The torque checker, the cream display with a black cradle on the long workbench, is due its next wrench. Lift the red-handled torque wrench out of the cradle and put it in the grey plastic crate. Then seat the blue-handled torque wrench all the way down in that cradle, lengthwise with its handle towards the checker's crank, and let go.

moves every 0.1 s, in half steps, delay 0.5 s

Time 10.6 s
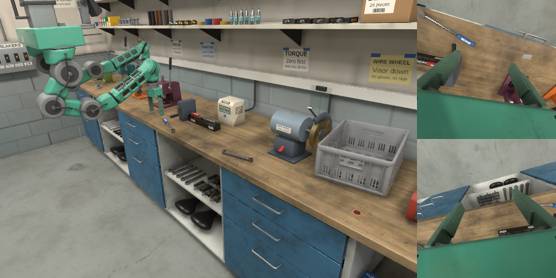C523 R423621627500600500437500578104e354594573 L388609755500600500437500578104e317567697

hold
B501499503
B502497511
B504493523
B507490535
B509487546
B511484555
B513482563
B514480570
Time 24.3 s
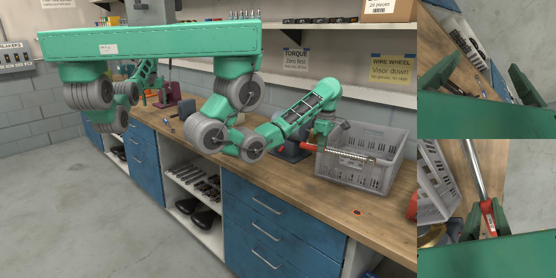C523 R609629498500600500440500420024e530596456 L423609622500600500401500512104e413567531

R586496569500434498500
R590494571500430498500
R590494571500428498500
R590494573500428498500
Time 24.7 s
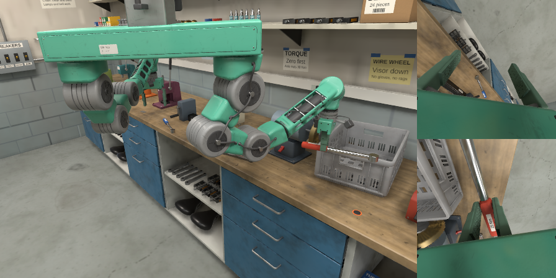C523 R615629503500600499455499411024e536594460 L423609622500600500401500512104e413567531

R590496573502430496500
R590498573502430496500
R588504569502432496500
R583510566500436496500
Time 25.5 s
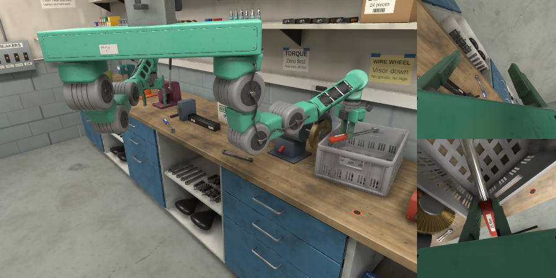C523 R647629529499600499543500410024e566582479 L423609622500600500401500512104e413567531

R504602502
R502600500
R502600500
R502594500
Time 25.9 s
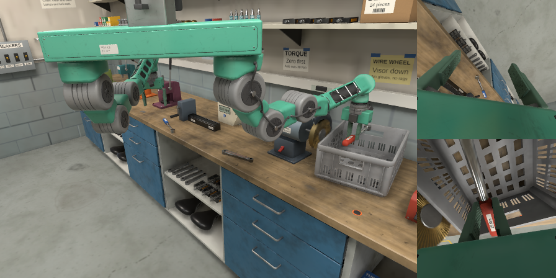C523 R659641538499600499570500429024e579577488 L423609622500600500401500512104e413567531

R504574502
R504552502
R504536502
R502528502e502514500 Le500498500
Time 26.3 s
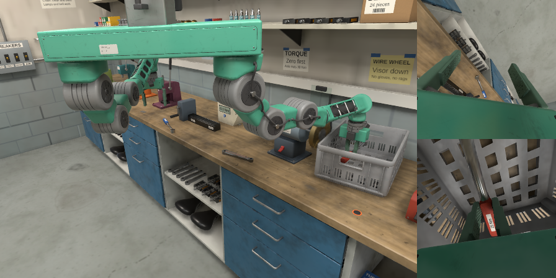C523 R659662538500600499570499429024e581583489 L423609622500600500401500512104e413567531

R502516502
R502504502
hold
hold
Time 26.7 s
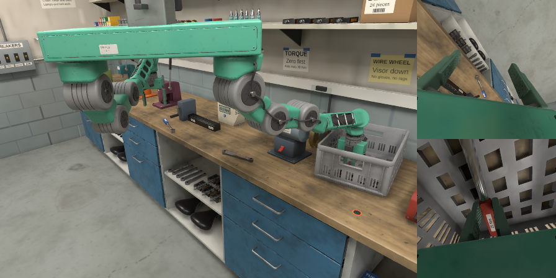C523 R659674538500600499570499429024e582585490 L423609622500600500401500512104e413567531

R502498500
R502500500502500500518
hold
hold
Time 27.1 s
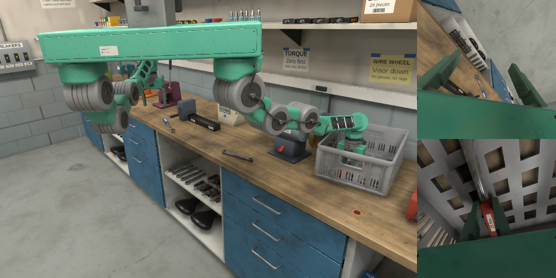C523 R659677538500600499570499429024e583586490 L423609622500600500401500512104e413567531

hold
hold
hold
hold
hold
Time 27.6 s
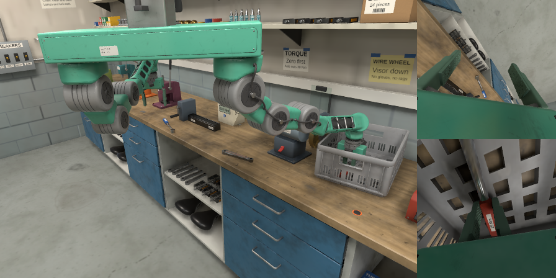C523 R659678538500600500570500429024e583586490 L423609622500600500401500512104e413567531

R500494500500500500510
R500474500
R500448500
R500422500
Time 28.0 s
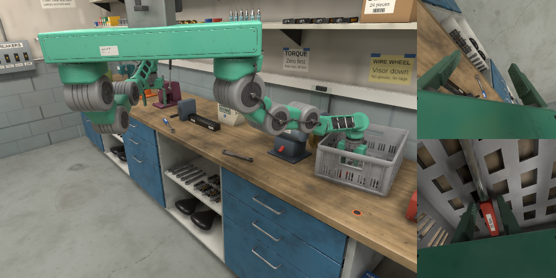C523 R659677538500600500570500429042e583586490 L423609622500600500401500512104e413567531

R500404500
R500392500
R500388500
R498388498
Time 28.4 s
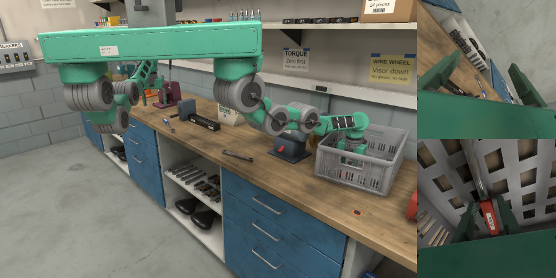C523 R659674538500600500570500429043e581587489 L423609622500600500401500512104e413567531

R489392491500502502500
R469410474500510502500e472498481
R445436455500520502500e452528466
R422468442498528502500e433550456
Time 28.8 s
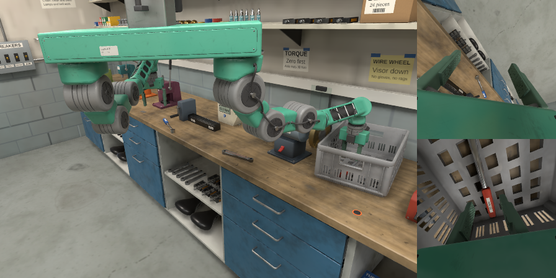C523 R659657538501600500570500429052e579585488 L423609622500600500401500512104e413567531

R410490441498534502500
R404504448500536502500
R402502458500538502500
R403502470498540502500
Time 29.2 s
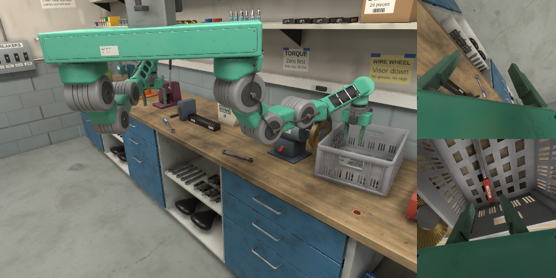C523 R656634535500600501567500426052e574583484 L424609623500600500401500512104e413567531

R408502481498540502500
R411504487500540502500
R410504491500540502500
R412502493498540502500
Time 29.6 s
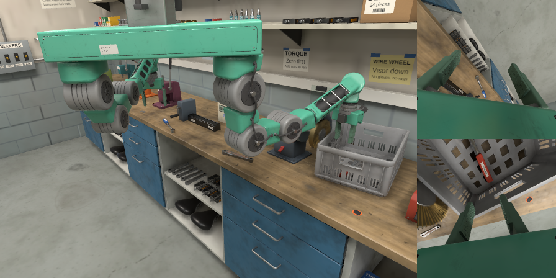C523 R641632526501600501552500414052e562591477 L423609622500600500401500512104e413567531

R414502496498540502500
R414504496500542502500
R414504498500540502500
R420504496500536502500
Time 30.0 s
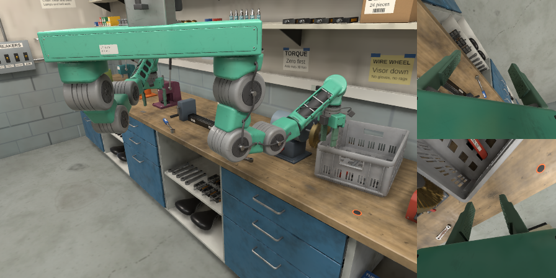C523 R620632521501600501523501403052e544599468 L423609622500600500401500512104e413567531

R430502498500532502500
R448504498500524502500
R466502498500516502500
hold
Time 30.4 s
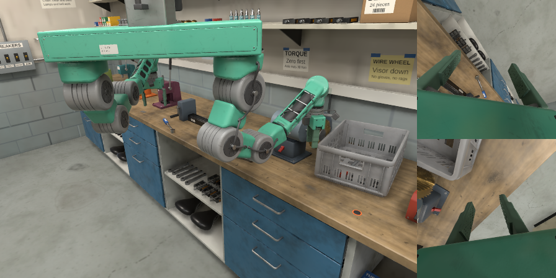C523 R602632520501600501495501400052e533602461 L423609622500600500401500512104e413567531

hold
R500502500
hold
hold
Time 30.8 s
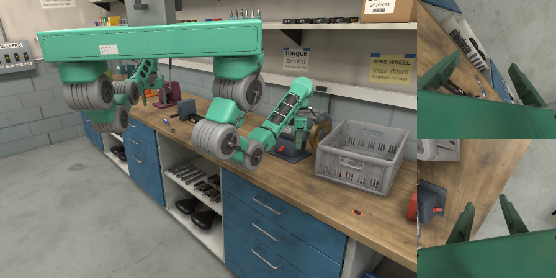C523 R590632520501600501476501403052e527604457 L423609622500600500401500512104e413567531

B502502500
B506506501
B511510502
B516515503
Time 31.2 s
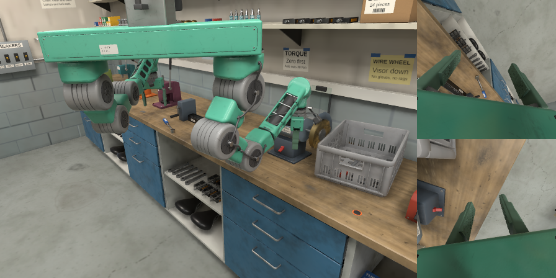C523 R589632520500600501474501403052e527604457 L423609622500600500401500512104e413567531

B520520503
B525524504
B529528505
B534532506
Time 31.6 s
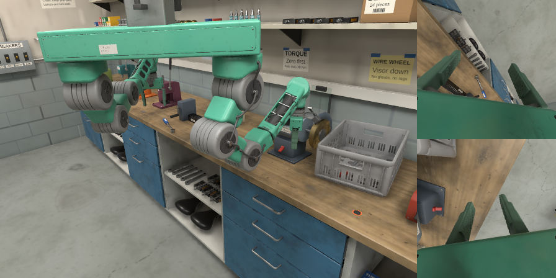C523 R587632522500600501474501403052e525604459 L421609625500600500401500512104e411567533

B537535506
B541539507
B543542507
B546545508
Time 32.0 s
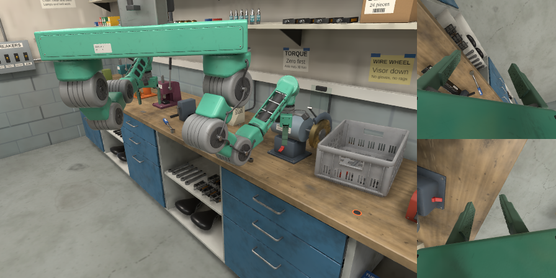C523 R579632533500600501475501403052e520604467 L413609634500600500401500511104e405567540

B549547508
B550548508
B552549509
B553551509
